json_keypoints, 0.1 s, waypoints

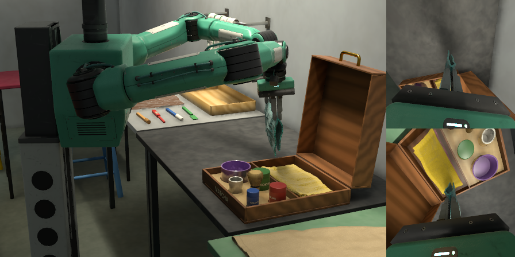R 614 35 223, 9 3 -100, -100 0 -9, 4. L 617 246 221, 10 -3 -99, 100 0 10, 4. Base. Camera 325 -1697 732, 1 95 -30, 100 -1 -1
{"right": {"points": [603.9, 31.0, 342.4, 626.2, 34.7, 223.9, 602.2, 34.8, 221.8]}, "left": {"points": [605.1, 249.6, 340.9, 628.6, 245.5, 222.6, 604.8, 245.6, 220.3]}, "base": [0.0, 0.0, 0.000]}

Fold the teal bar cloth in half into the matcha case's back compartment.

{"right": {"points": [606.6, 27.8, 342.5, 627.1, 31.6, 223.8, 605.3, 31.7, 222.0]}, "left": {"points": [606.3, 246.1, 340.9, 627.7, 242.2, 222.5, 606.4, 242.3, 220.5]}, "base": [-0.1, 0.4, 0.000]}
